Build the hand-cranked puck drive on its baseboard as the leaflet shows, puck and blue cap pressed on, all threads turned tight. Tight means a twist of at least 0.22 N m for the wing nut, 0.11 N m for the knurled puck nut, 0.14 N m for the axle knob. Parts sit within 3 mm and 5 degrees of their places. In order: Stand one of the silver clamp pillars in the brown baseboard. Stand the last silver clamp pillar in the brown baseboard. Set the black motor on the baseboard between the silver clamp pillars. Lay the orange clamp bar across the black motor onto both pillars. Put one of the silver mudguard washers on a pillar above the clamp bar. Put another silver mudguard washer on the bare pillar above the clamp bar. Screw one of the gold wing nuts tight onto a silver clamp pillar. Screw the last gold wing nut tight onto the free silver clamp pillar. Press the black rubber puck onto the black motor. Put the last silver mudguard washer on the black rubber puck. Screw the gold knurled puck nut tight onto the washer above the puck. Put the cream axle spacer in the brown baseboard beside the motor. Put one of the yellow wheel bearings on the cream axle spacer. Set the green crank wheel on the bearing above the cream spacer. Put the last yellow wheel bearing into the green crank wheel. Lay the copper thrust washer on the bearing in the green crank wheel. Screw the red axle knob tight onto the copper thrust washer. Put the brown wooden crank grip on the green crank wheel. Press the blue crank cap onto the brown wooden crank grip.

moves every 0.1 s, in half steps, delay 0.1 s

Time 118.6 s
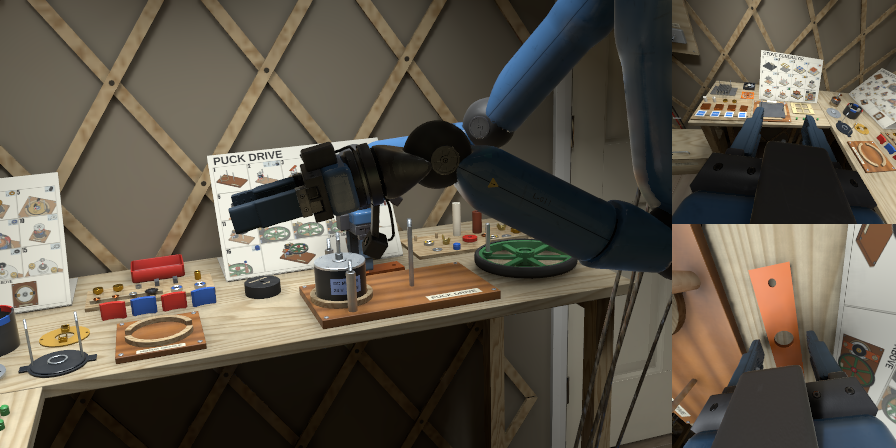C515 R504625630500600500468500595062e568544588 L469544441403520490489500599056e600564454

hold
hold
hold
R501504498
R501506498
R501508498498500499500
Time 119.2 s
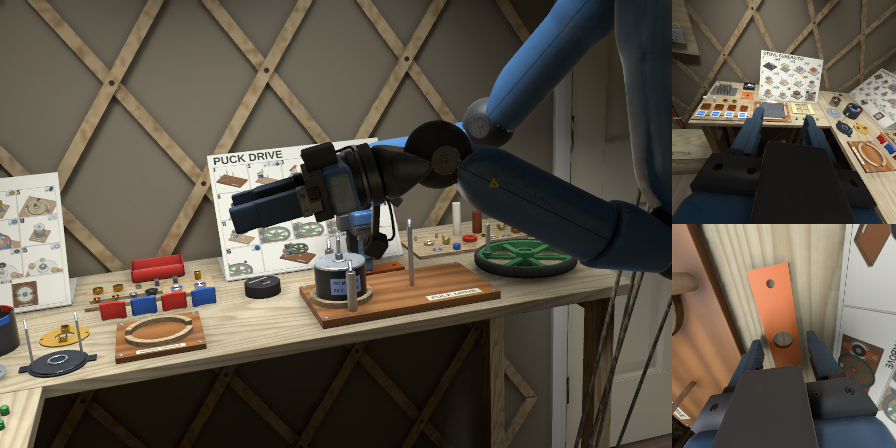C515 R505626630500600500468500595062e568544587 L469544441403520490489500599056e600564454

R501506498
R500508500
R500510500
R500508500
R500508500
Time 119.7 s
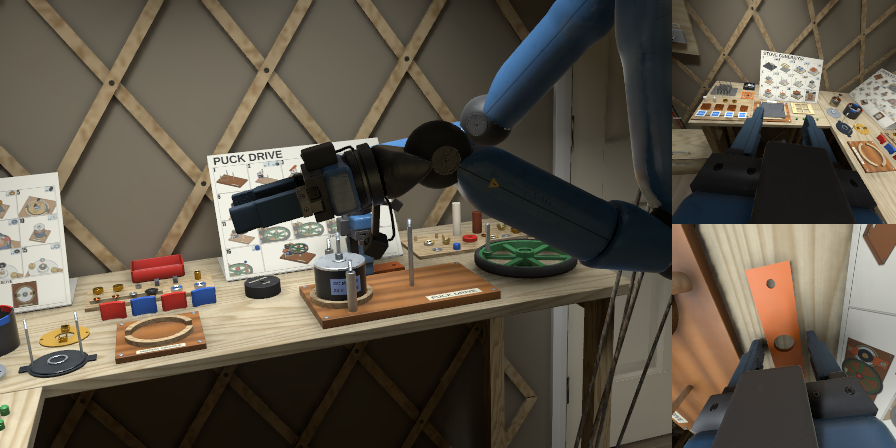C515 R505628630500600499468501595062e567543588 L469544441403520490489500599056e600564454

hold
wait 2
R501500498500500500460
R500500500500500500460
R500500500500500500460
R500500500500500500460
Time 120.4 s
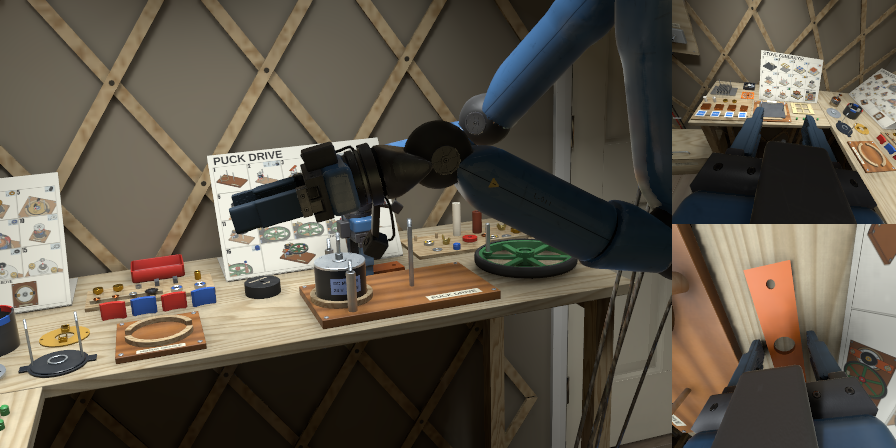C515 R505629630500600500468501595058e567542588 L470544441403520490489500599056e600564454

R500500500500500500460
R500500500500500500490
R500500500500500500490
R500500500500500500490
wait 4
R501478498
R499454494500504500500
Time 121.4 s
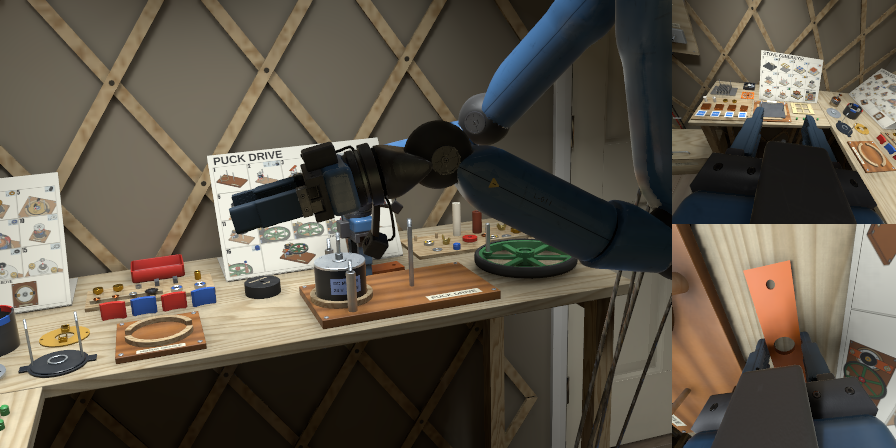C515 R505627630500600499468501595046e568543588 L469544441403520490489500599056e600564454

R497438483500518500500
R494432471500528500500
R493438465500534500500
R491450464500536500500
R492458463500538500500
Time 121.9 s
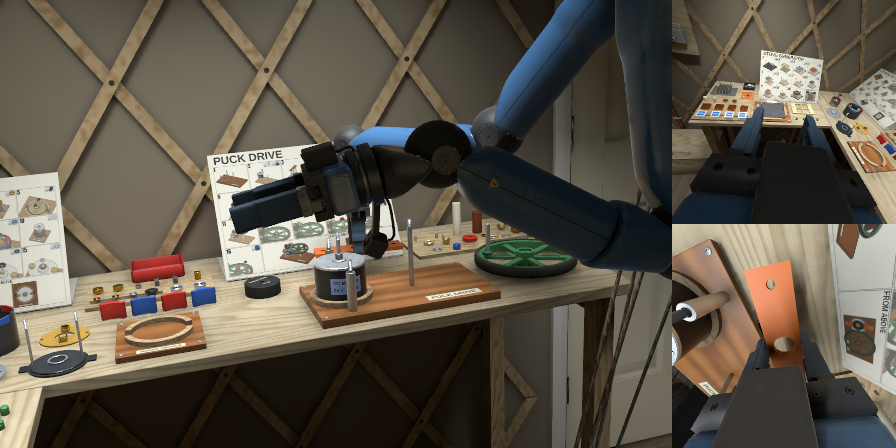C515 R503611622500600500493500600046e572549582 L470544440403520490489500599056e600564454

R491462464500538500500
R491466464499536502500
R492468463497536500500
R492468463498536499500
R491468464500536500500
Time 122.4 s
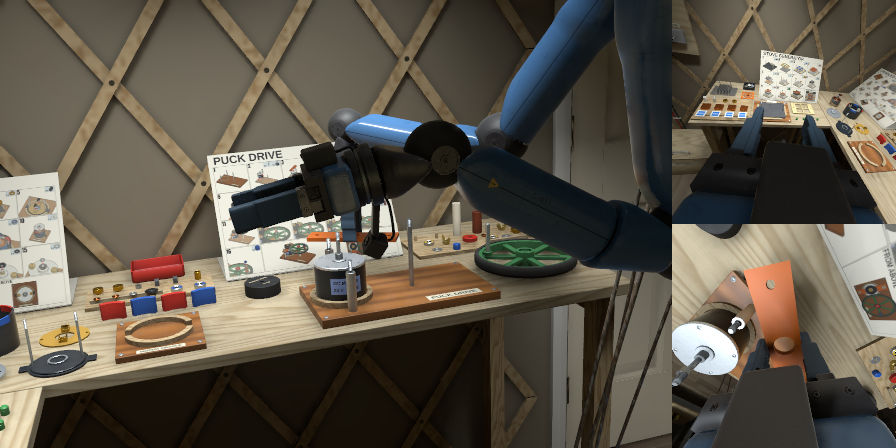C515 R501602612500600499529501596046e572550577 L470544441403520490489500599056e600564454

R491470464500538500500
R492470463500538500500
R492472463500536500500
R492474463500536500500
R491474464500536500500
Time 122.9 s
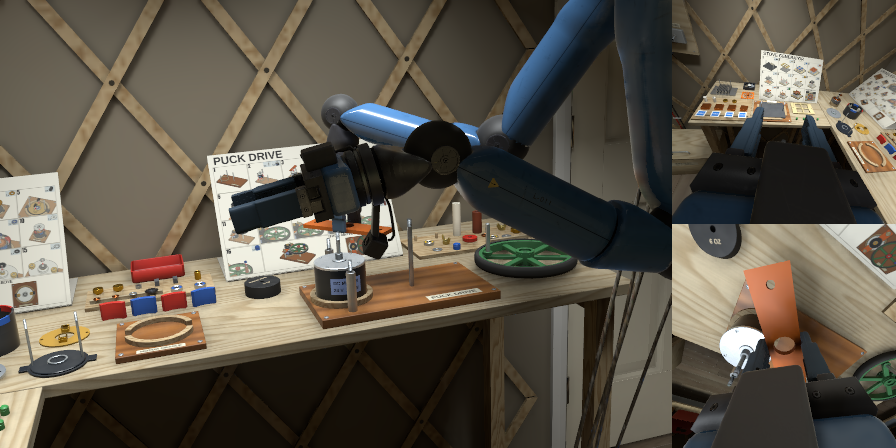C515 R498594602499600500561500580046e571551573 L469544441403520490489500599056e600564454

R493474465500536500500
R491474464500538500500
R492476463498538499500
R492478463500536500500
R494480464500536500500
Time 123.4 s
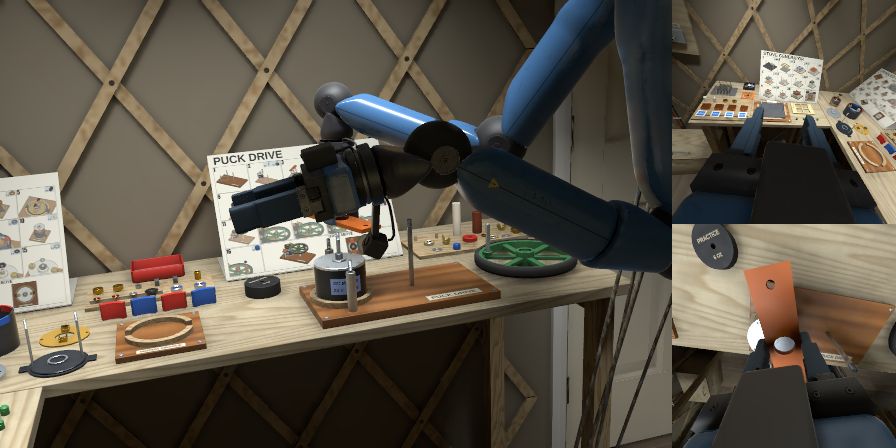C515 R496588593500600500583500556046e570551570 L469544441403520490489500599056e600564454

R492486463499536502500
R492492467499534502500
R494512474500526500500
R497532483500518500500
R499542492
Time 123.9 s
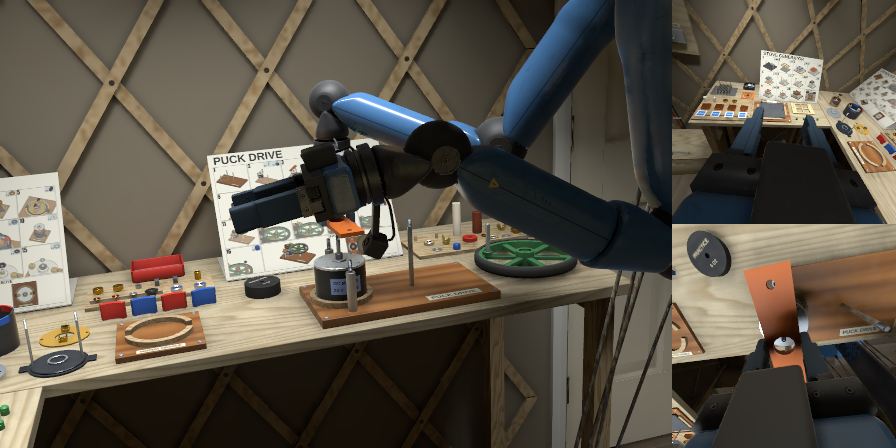C515 R494590584499600500596500528046e570551566 L469544440403520490489500599056e600564454

R500540497
R502524501500500500500
R502508501
hold
hold
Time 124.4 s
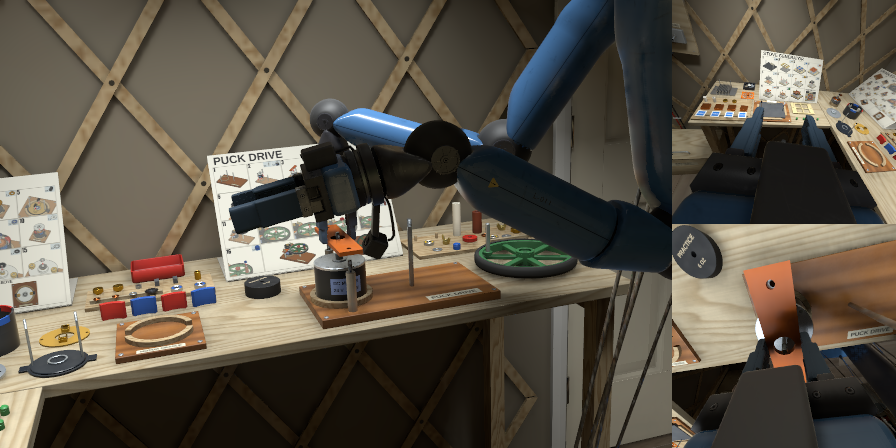C515 R494596584499600500596500527046e571552566 L469544441403520490489500599056e600564454

hold
hold
R500496500
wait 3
R498500499
R498504499
R501506498
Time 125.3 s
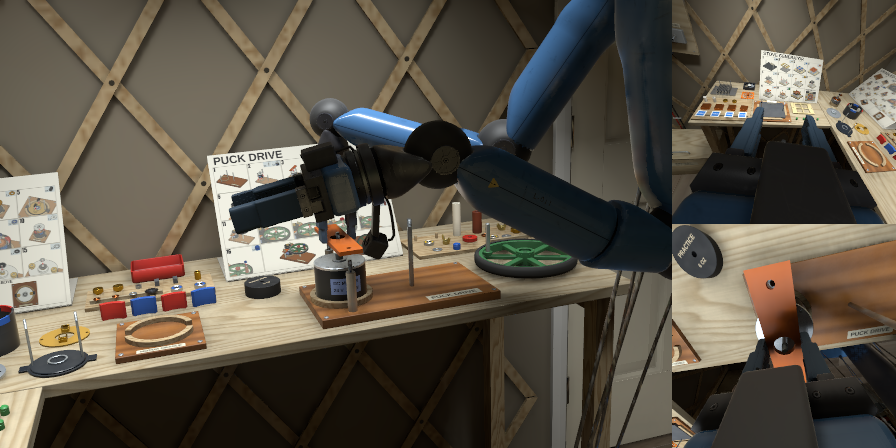C515 R494596584500600500596500527046e570552566 L469544441403520490489500599056e600564454

R503506500498500499500
R500508500
R500508500
R500508500
R500508500
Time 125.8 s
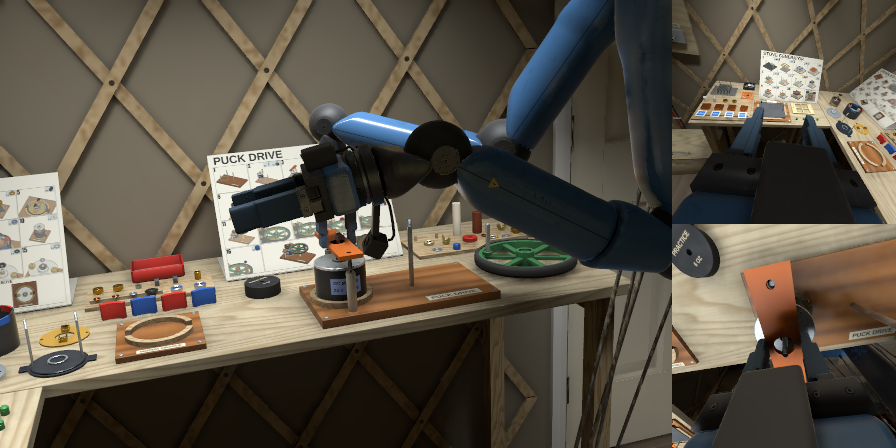C515 R494598584500600499596500527046e571552566 L469544441403520490489500599056e600564454

R500508500
R501508498
R501510498
R500508500
R502508501
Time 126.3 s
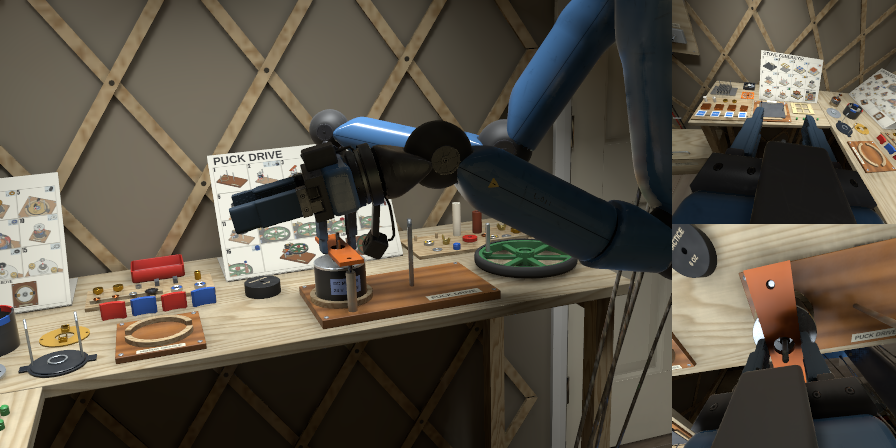C515 R494601584500600500596500527046e571552566 L469544441403520490489500599056e600564454

R500508500
R500508500
R500508500
R501508498
R501508498
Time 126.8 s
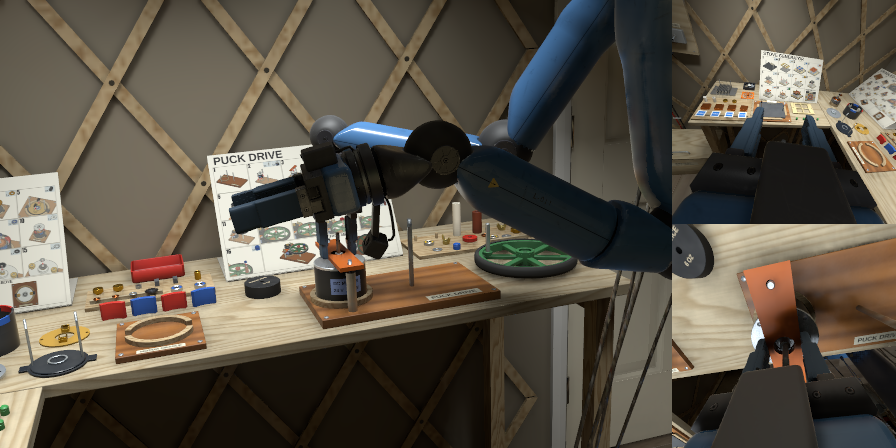C515 R494604584500600500596500527046e571552566 L469544441403520490489500599056e600564454

R500506500
hold
hold
hold
R500500500500500500516
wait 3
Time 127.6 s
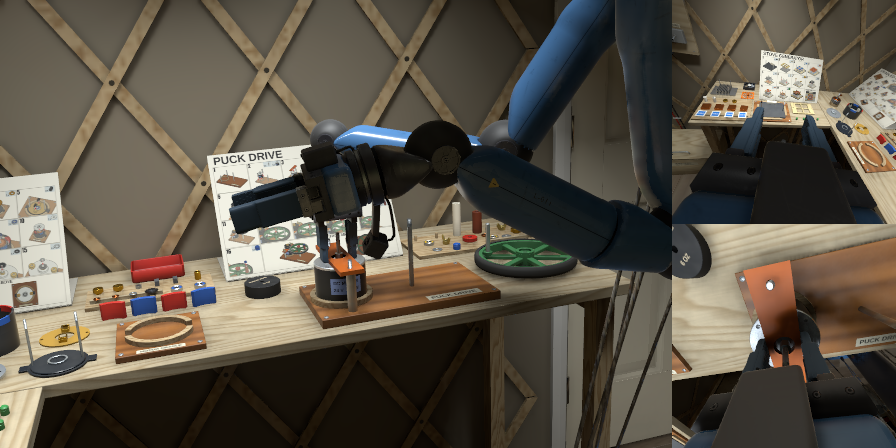C515 R494605584500600500596500527046e571552566 L470544440403520490489500599056e600564454

hold
hold
hold
hold
R503478500500500500468
R501456498
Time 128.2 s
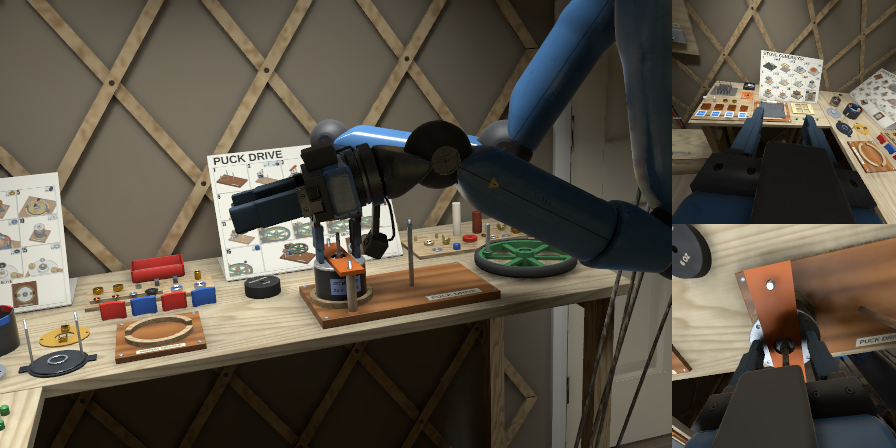C515 R494604584500600500596500527062e571552566 L469544441403520490489500599056e600564454

R500436500
R502424501
R507434510
R517456522500498500500
R533482543500494500500
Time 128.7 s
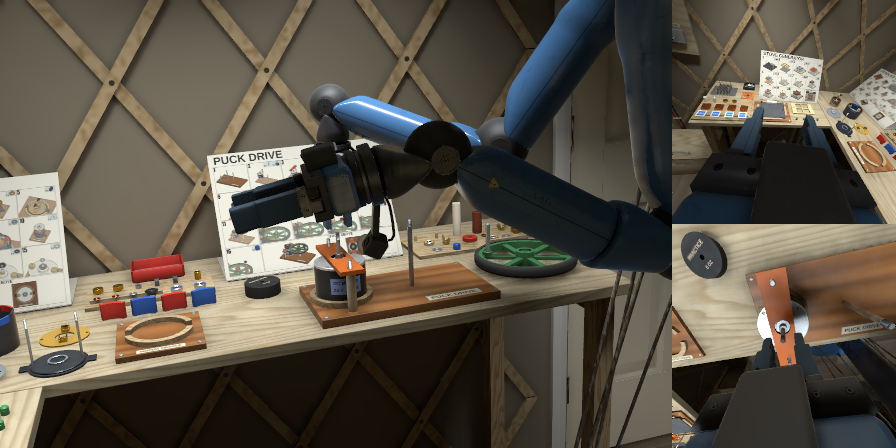C515 R495587586499600500596501528030e570551567 L469544440403520490489500599056e600564454

R548502564501492498500
R557516575500492500500
R562524578500492500500
R559528579500492500500
R558530578501490498500
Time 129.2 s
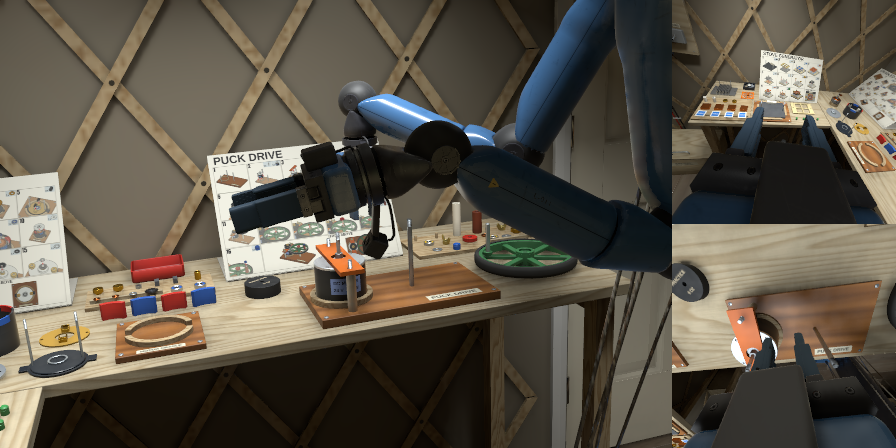C515 R511591606499600499594501535030e580556573 L470544441403520490490500599056e600564454

R559530576501490498500
R559532576500492500500
R559534576500492500500
R560534577501492498500
R558534578503492500500
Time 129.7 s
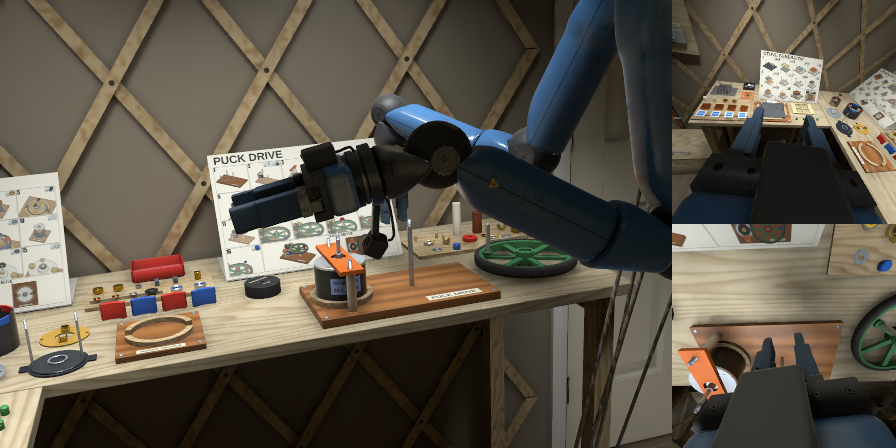C515 R527601627500600499590500543030e588558578 L470544441403520490490500599056e600564454

R558536578502492501500
R557536575500490500500
R557536575501490498500
R556540574501492498500
R555542571500492500500
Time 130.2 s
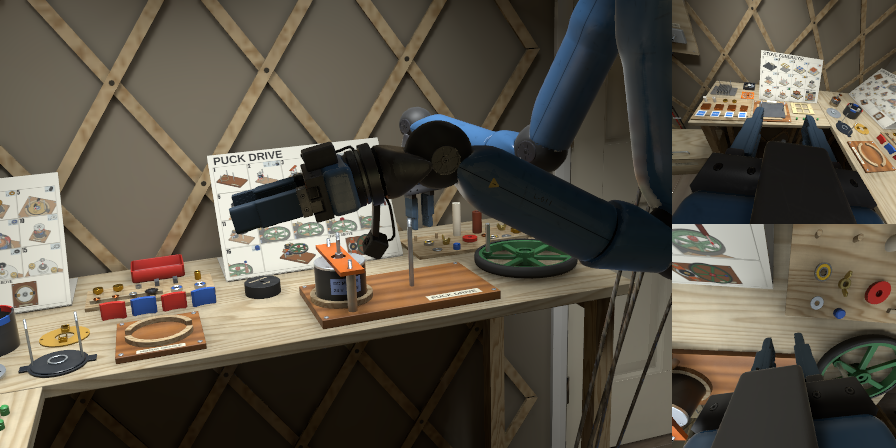C515 R543611648500600499586500551030e592556586 L470544440403520490490500599056e600564454

R544544558502494501500
R533546543502496501500
R518544523
R505536506
R498522499
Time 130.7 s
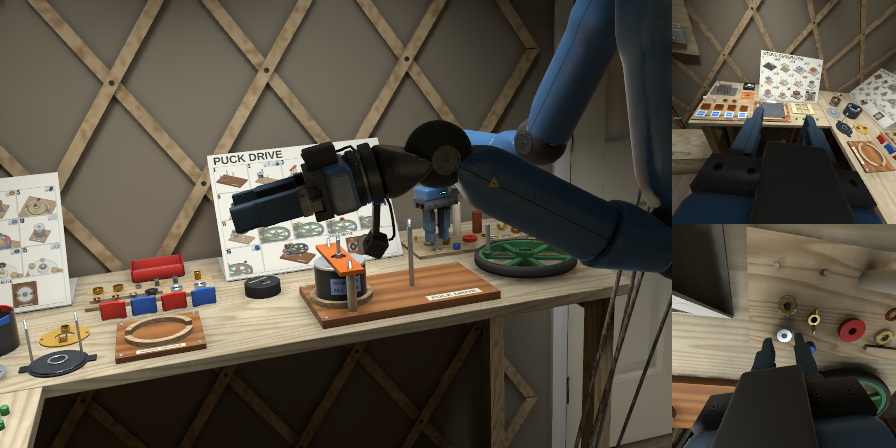C515 R551623658500600499584501554030e594554592 L470544441403520490490500599056e600564454

hold
hold
hold
hold
R500502500
R502506501
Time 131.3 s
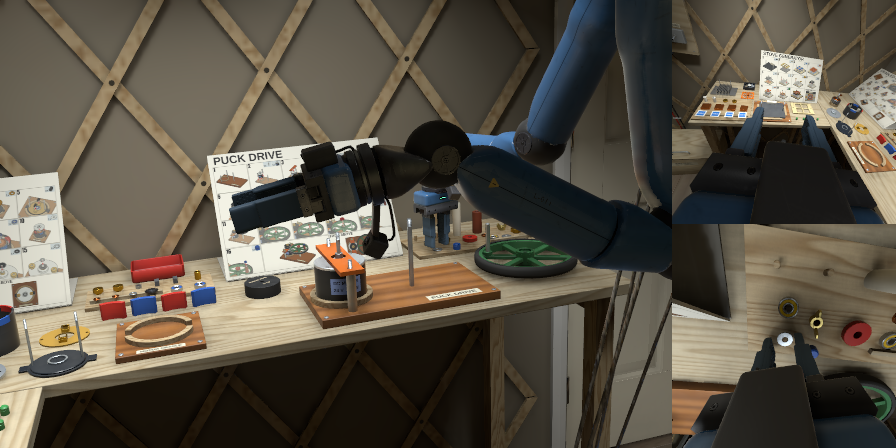C515 R550625658500600500584501554030e593554592 L470544441403520490489500599056e600564454

R502508501501500498500
R502508501
R501506498
R501506498
R500506500
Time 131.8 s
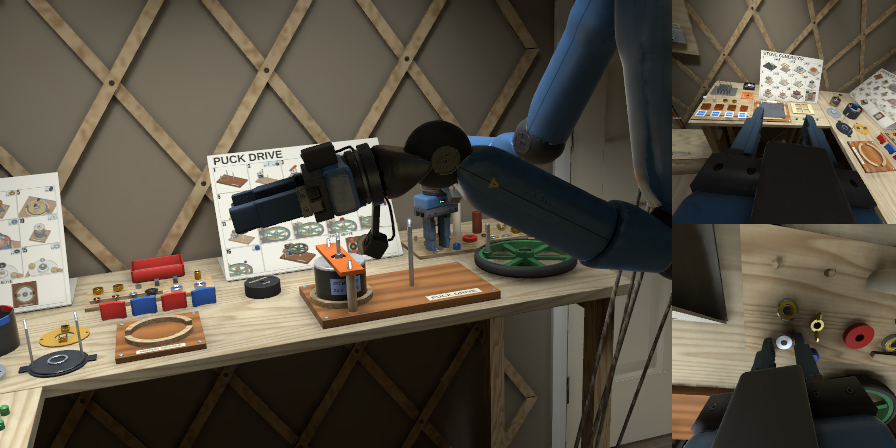C515 R551627658500600500584500554030e593554592 L470544441403520490489500599056e600564454

R500506500
hold
R500502500
hold
hold
R500502500500500500470
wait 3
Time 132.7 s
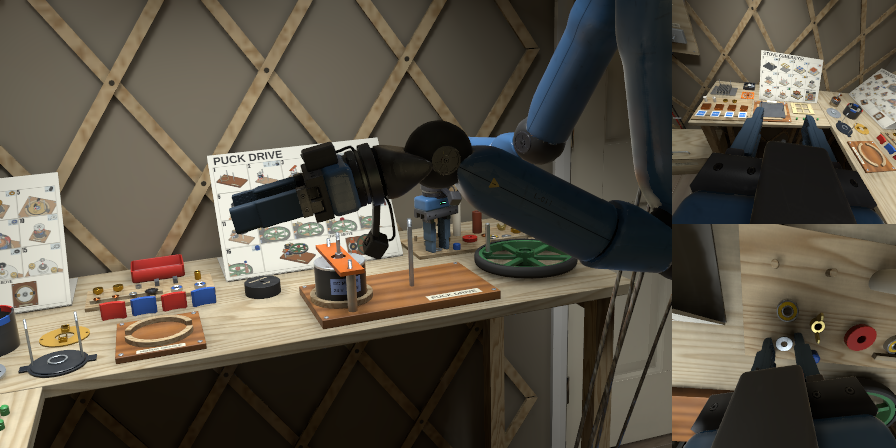C515 R551627658500600500584500554027e593554592 L470544440403520490489500599056e600564454

hold
hold
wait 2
R500482500
R498458499
R491436491
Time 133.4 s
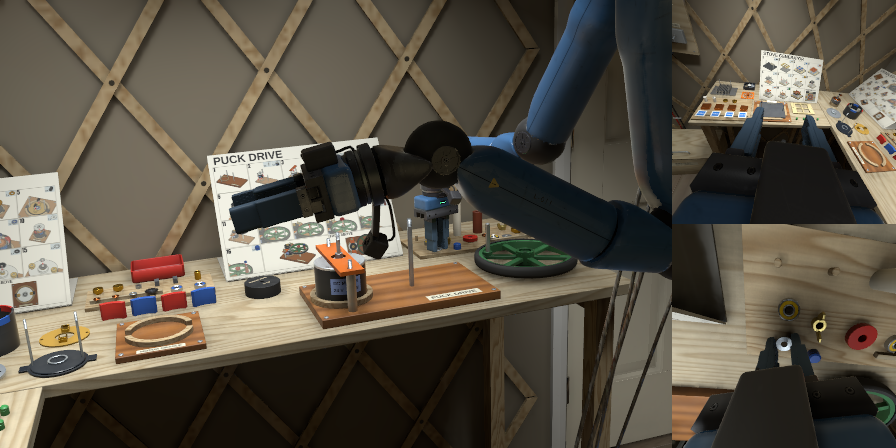C515 R551626658500600500584500554021e593554592 L470544441403520490489500599056e600564454

R481422479500498500500
R459426464
R443438450498496499500
R434454438
R429466435500496500500
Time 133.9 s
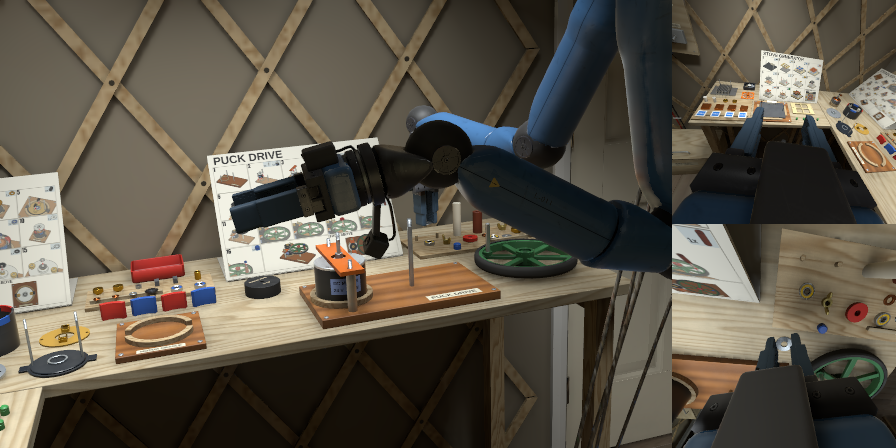C515 R540606649500600500583499556021e590555587 L470544440403520490489500599056e600564454

R424478434499496502500
R425482432499496502500
R425486432500496500500
R424488431500496500500
R424488431499496502500
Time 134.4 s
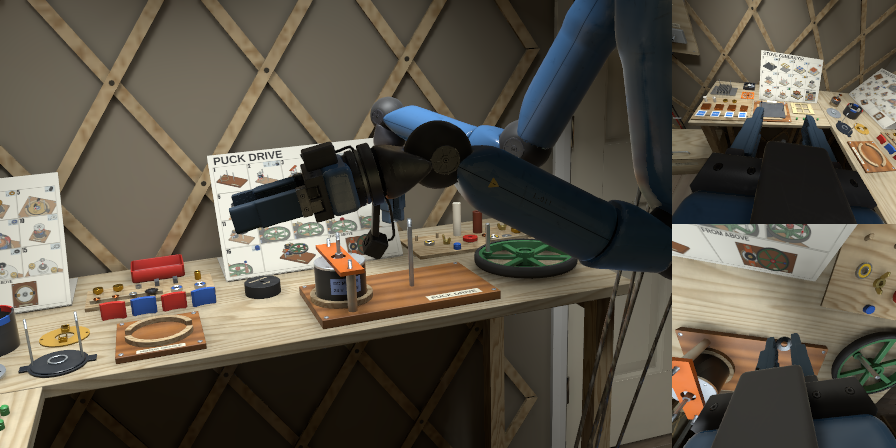C515 R520601630501600501581499559021e581554581 L470544441403520490489500599056e600564454

R424488431499496502500
R425488432500496500500
R425488432500496500500
R429488435499496502500
R434488441499496502500
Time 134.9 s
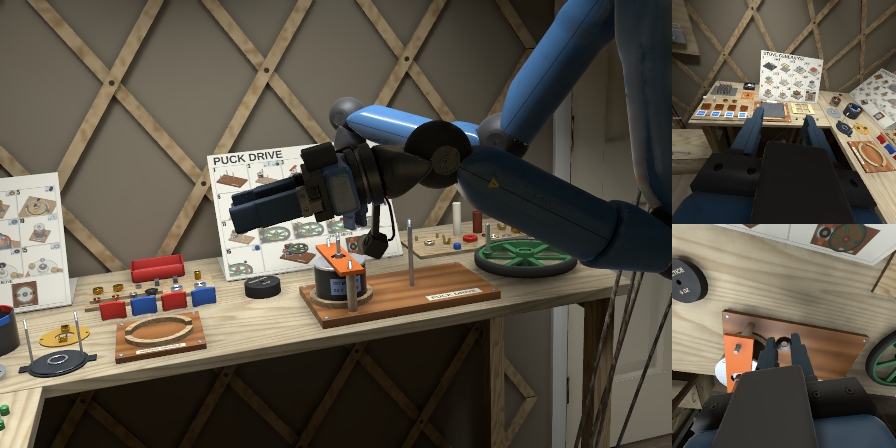C515 R501598613501600501579499562021e571550578 L469544441403520490489500599056e600564454

R452492456
R471494475500498500500
R485496487
R493498493
R497500498
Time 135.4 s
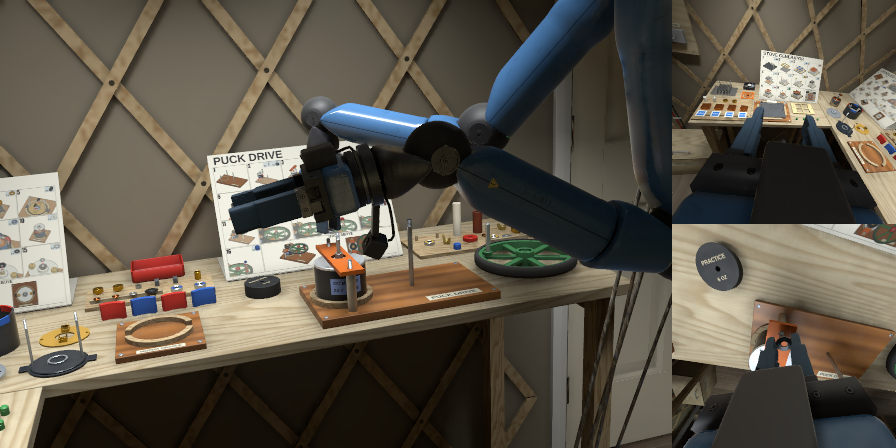C515 R489596603500600500577499563021e563545575 L469544440403520490489500599056e600564454

hold
R500498500
hold
hold
R502504501
R502508501
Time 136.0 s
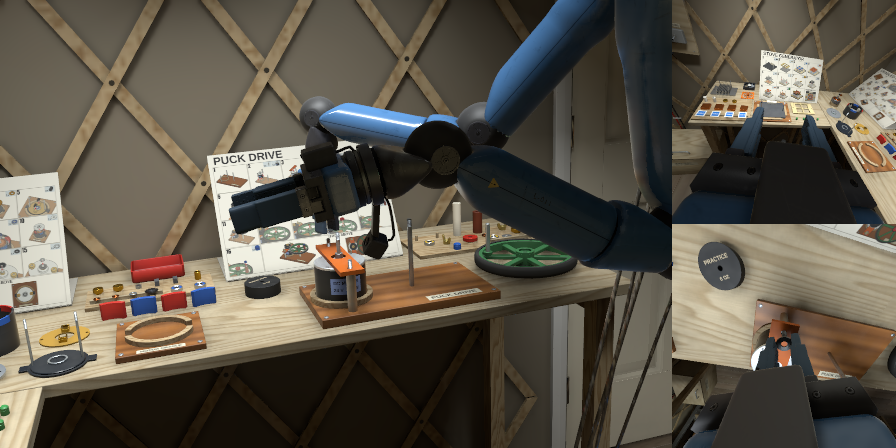C515 R489596603500600500577500563021e563545575 L469544440403520490489500599056e600564454

R502508501
R500508500497498500500
R500510500
R500508500500500500500
R500508500
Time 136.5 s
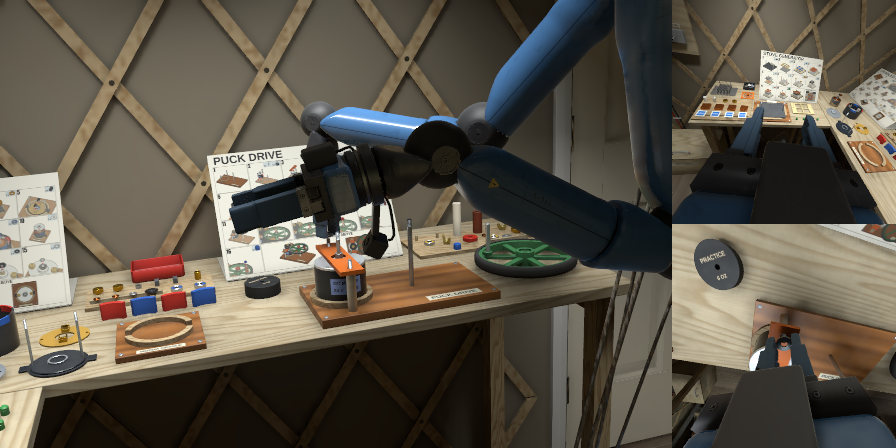C515 R489599603500600499577500564021e563545575 L469544441403520490489500599056e600564454

R500510500
R500510500
R500508500
R500508500
R501510498
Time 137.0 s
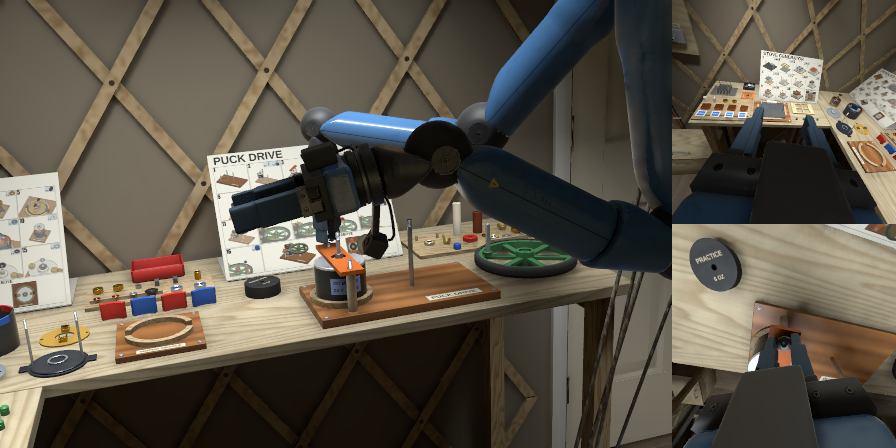C515 R489602603500600500577500564021e563545575 L469544441403520490489500599056e600564454

R501510498
R500508500
R500504500
hold
hold
R500500500500500500511
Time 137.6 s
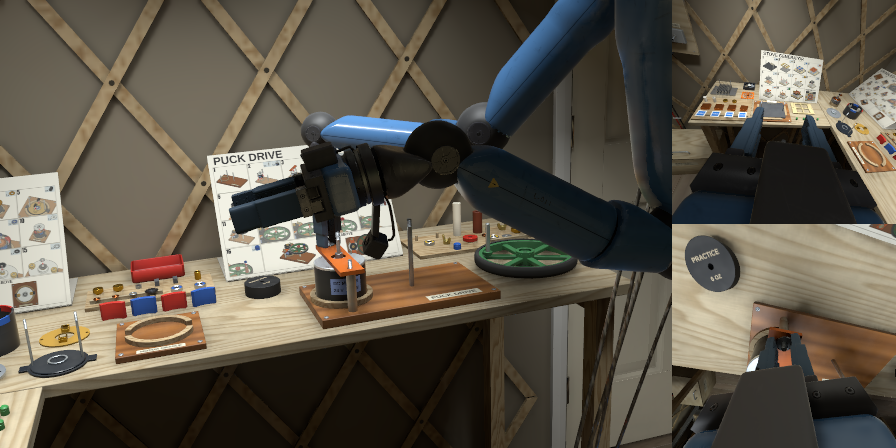C515 R489604603500600500577500564021e563545575 L469544441403520490489500599056e600564454

hold
hold
hold
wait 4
R500478500500500500497
R503458502
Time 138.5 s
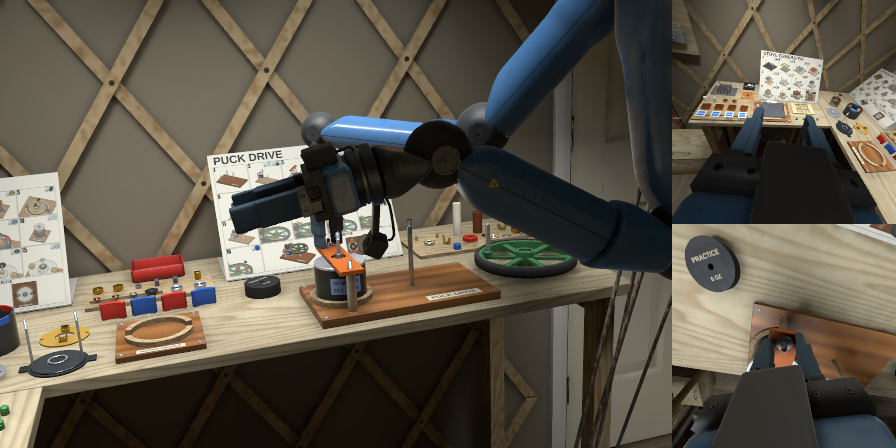C515 R489603603501600499577500564032e563545575 L469544441403520490489500599056e600564454

R515454510500496500500
R531464519500490500500
R555480537500482500500
R576496552500478500500
R585506560500474500500
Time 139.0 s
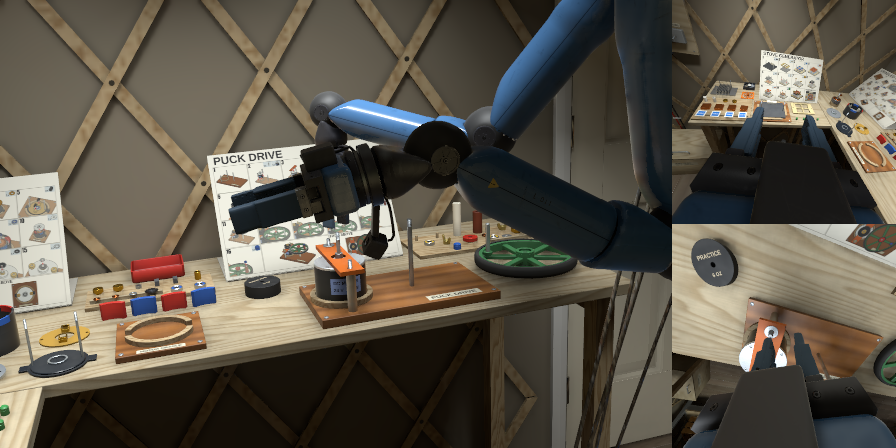C515 R498594609500600500570500571029e571550577 L469545440403520490490500599056e600564454

R586510561500472500500
R588514560500472497500
R586518559501472498500
R585518560501472498500
R585518560500474500500
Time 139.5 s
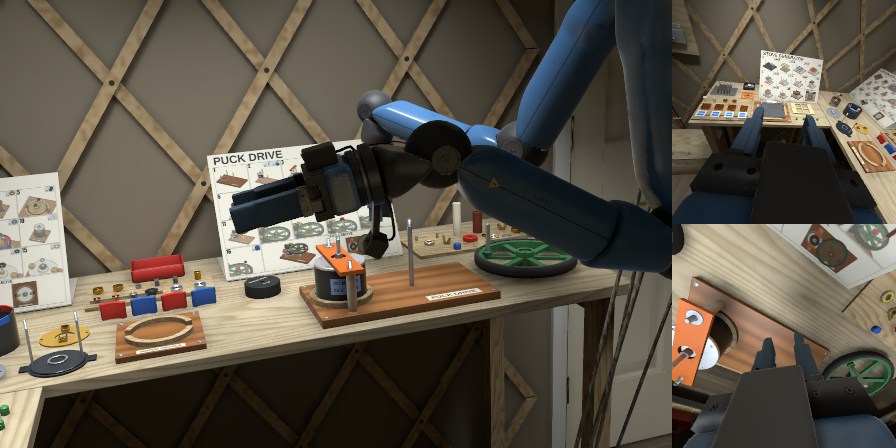C515 R521598625500600500549500587029e586556579 L470544441403520490490500599056e600564454

R586520559500474500500
R586522559501472498500
R585520560501472498500
R585520560500472500500
R585520560500472500500
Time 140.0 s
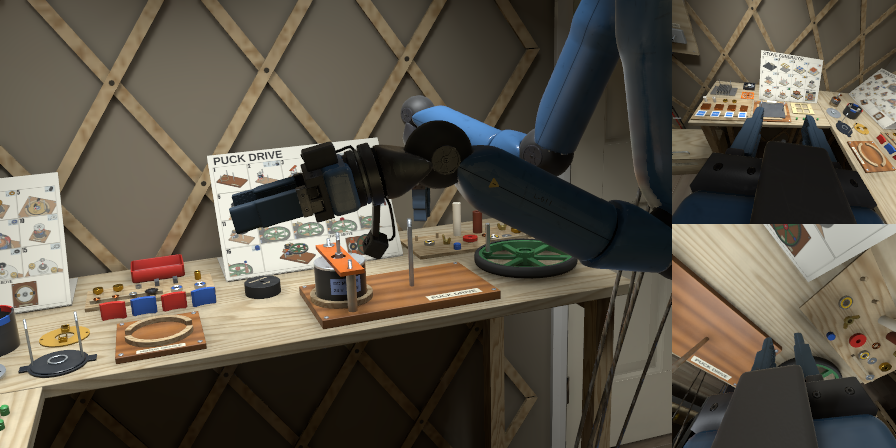C515 R545603642500600499525501597029e596559582 L470544441403520490490500599056e600564454

R586522559501474498500
R586524559501474498500
R586522559501472498500
R585522560503472500500
R585524560502472501500
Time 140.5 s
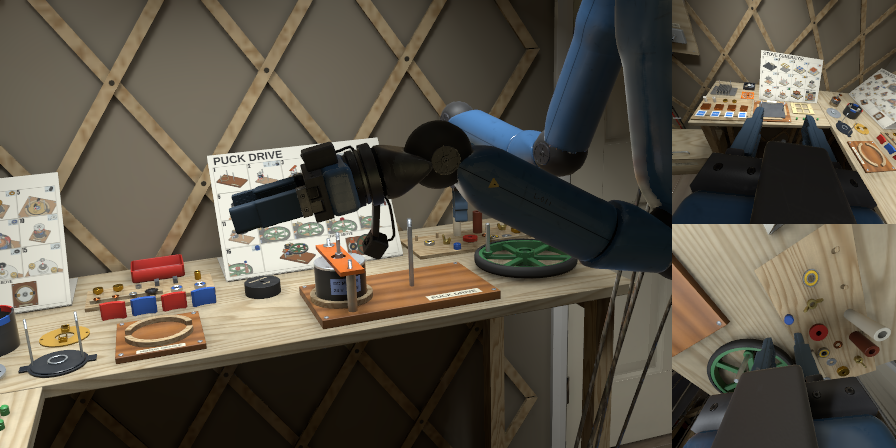C515 R569610658500600499499501600029e603559587 L470544441403520490490500599056e600564454

R583526559500472500500
R582528558501474498500
R577530554501476498500
R569532549501478498500
R546534532501486498500
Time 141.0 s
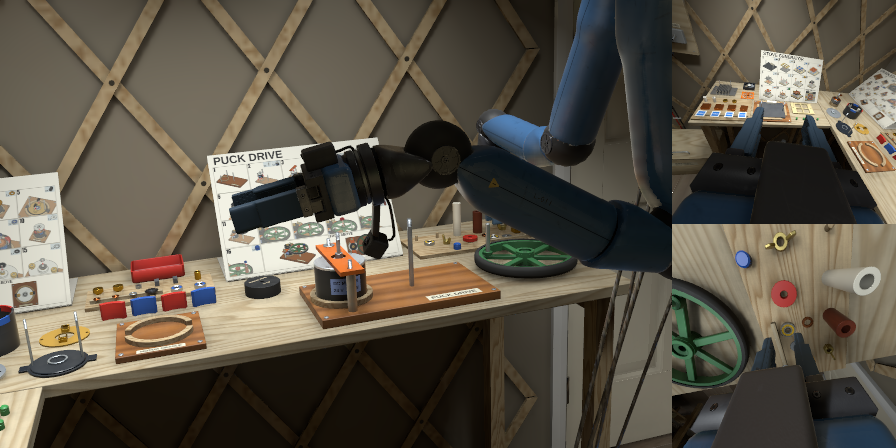C515 R591618674500600499475501597029e609555597 L470544441403520490490500599056e600564454

R520532514500494500500
R505518503
R500504500503498500500
hold
hold
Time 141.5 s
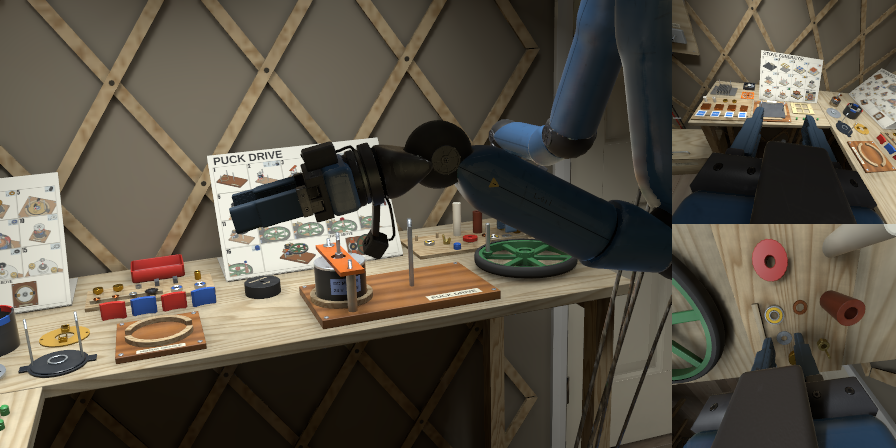C515 R596623677500600500470500595029e609554599 L470544441403520490489500599056e600564454

hold
R500504500
R499506502
R499508502
R500508500
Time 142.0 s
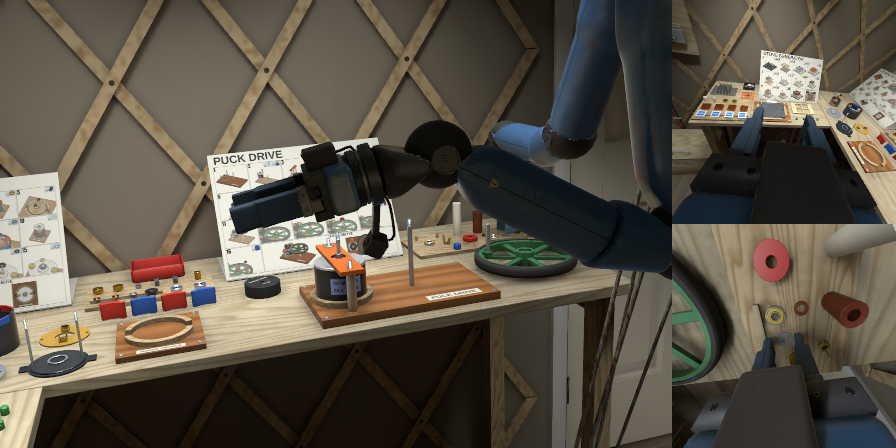C515 R596624677501600500469500595029e609554599 L470544441403520490489500599056e600564454

R502506501
R502506501
R500506500
R500508500
R500508500
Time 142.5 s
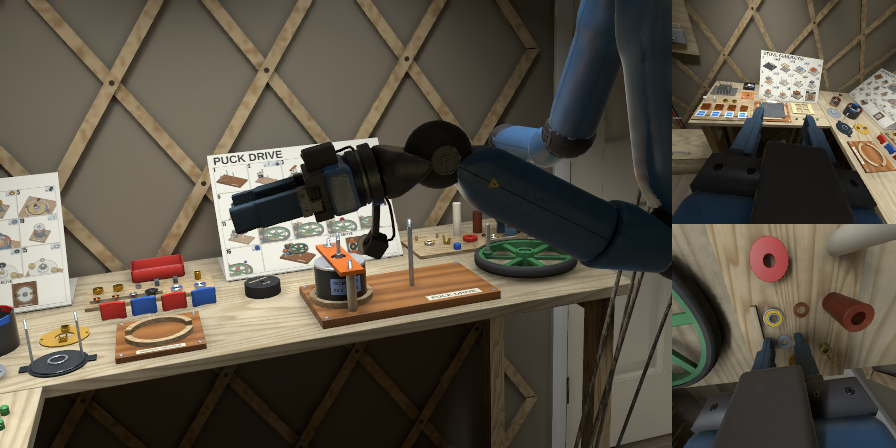C515 R596626677501600500469500595029e609553600 L470544441403520490489500599056e600564454

R500506500
hold
hold
R500502500499500502471
hold
